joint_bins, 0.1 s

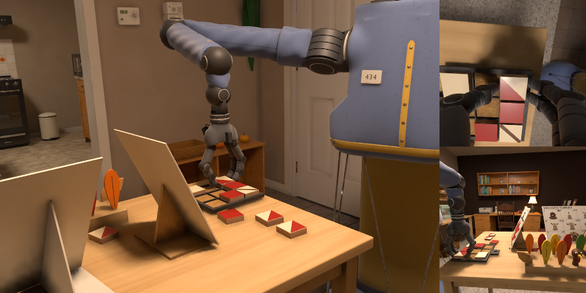R joints 121 70 -129 139 -77 0 -9, 475 -400 38, -1 0 -100, -96 28 2, 55, tips 0 -39 176, 15 39 178, -15 38 178. Torso joints 563. Camera 1443 356 435, -76 -60 -23, -61 79 -4

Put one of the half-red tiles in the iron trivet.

131 129 130 129 125 131 128 95 128 128 128 128 128 128 128 128 128 128
